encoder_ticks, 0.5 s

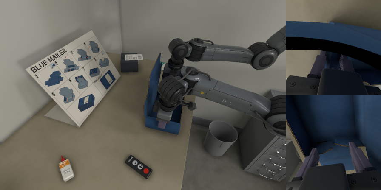R joints 29 -10 -14 69 -11 -99 -63, 567 -57 74, 0 0 -100, 100 2 0, 72. L joints 27 -10 -9 70 68 -94 -53, 558 151 51, 8 -17 -98, 4 -98 17, 34. Torso joints 540. Base. Camera 499 599 582, 24 -71 -66, -94 -33 2
2374,1931,1888,2832,1920,920,1337,72,2354,1934,1948,2842,2818,978,1447,34,540,0,0,2048

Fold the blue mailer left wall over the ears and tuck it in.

2369,1934,1886,2827,1920,928,1337,72,2361,1923,1900,2766,2819,1073,1496,34,539,0,0,2048
